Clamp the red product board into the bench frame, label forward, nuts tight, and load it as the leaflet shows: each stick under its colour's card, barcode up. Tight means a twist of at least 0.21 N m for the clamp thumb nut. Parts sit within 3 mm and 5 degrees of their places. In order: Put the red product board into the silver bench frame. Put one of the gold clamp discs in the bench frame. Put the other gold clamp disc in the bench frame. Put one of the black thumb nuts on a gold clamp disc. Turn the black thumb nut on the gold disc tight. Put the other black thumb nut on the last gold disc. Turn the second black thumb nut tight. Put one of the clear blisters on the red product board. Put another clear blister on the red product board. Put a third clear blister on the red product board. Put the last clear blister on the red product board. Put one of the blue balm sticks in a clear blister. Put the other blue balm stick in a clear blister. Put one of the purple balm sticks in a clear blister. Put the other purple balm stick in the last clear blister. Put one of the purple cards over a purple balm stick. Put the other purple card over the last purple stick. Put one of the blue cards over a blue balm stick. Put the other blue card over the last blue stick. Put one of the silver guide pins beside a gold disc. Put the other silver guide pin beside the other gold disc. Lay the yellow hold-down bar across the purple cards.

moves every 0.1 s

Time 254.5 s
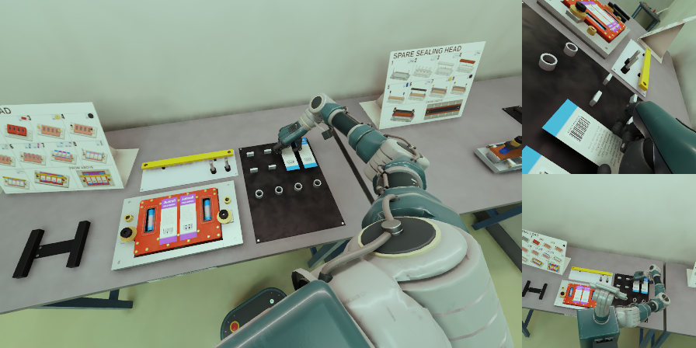C556 R526659383497600499403497477026t516518607i516576608m506544567r490541560l479541554e574594317 E470556

hold
R500498498
hold
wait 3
R499498498
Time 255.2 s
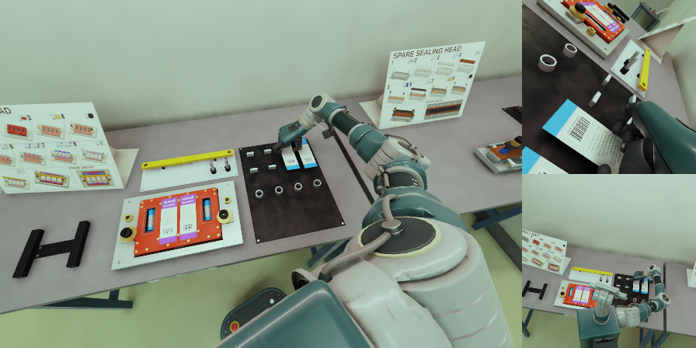C556 R526659383497600499403497477026t516518607i516576608m506544567r490541560l479541554e574594317 E470556

R499496498
R500494499
R499491498
R492486494
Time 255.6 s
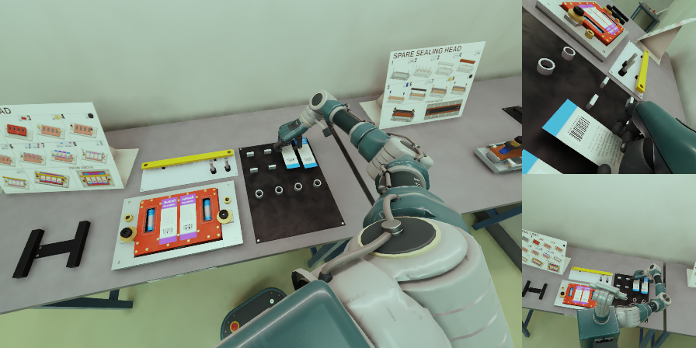C556 R525656383497600499403497478026t516518607i516576608m506544567r490541560l479541554e575593317 E470556

R483482488
R471483480
R462487475501500500500
R456491472501500500500
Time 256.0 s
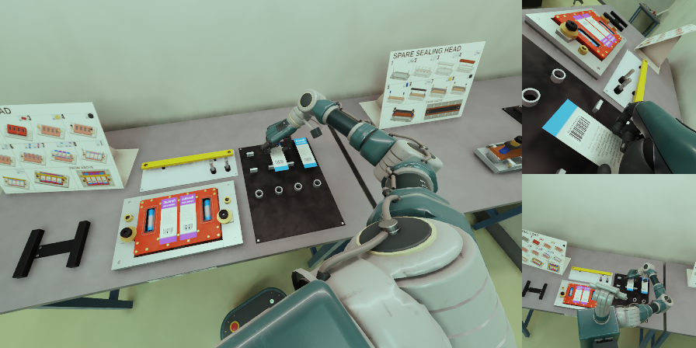C556 R512650374498600500403498477026t516518607i516576608m506544567r490541560l479541554e578592315 E470556

R455493471e498503499
R456495471
R456496471
R456497471501500500500
